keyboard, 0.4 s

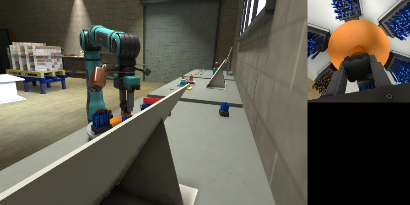R -99 207 690, -1 100 0, 65 1 -76, 38. Camera 331, 1 26 97, 100 -2 0

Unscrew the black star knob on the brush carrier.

> q48 x11
